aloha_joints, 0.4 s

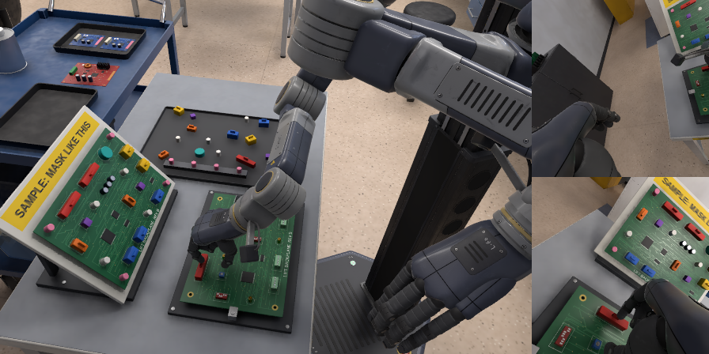R joints -26 43 -41 56 -12 -89 89, 520 81 59, 3 0 -100, 87 -49 3, 20, tips 14 22 125, 15 70 125, 7 44 74, -10 41 66, -21 40 59. L joints -11 104 84 127 -71 -102 -114, 326 382 308, 0 0 -100, -100 0 0, 96, tips 15 12 123, 21 -106 124, 4 -106 125, -13 -107 122, -28 -104 102. Torso joints 709. Base. Camera 595 540 751, -26 -66 -70, -94 33 4
[-0.185, 1.820, 1.471, 2.210, -1.245, -1.781, -1.986, 1.00, 0.015, 0.012, 0.123, 0.021, -0.106, 0.124, 0.004, -0.106, 0.125, -0.013, -0.107, 0.122, -0.028, -0.104, 0.102, -0.452, 0.754, -0.718, 0.974, -0.205, -1.555, 1.548, 0.21, 0.014, 0.022, 0.125, 0.015, 0.070, 0.125, 0.007, 0.044, 0.074, -0.010, 0.041, 0.066, -0.021, 0.040, 0.059, 0.709, 0.000, 0.000, 0.000]

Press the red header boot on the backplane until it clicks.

[-0.183, 1.824, 1.463, 2.215, -1.253, -1.788, -1.992, 1.00, 0.015, 0.012, 0.123, 0.021, -0.106, 0.124, 0.004, -0.106, 0.125, -0.013, -0.107, 0.122, -0.028, -0.104, 0.102, -0.382, 0.722, -0.714, 1.119, -0.201, -1.639, 1.459, 0.21, 0.015, 0.022, 0.125, 0.016, 0.071, 0.126, 0.006, 0.044, 0.075, -0.010, 0.041, 0.065, -0.021, 0.040, 0.059, 0.708, 0.000, 0.000, 0.000]
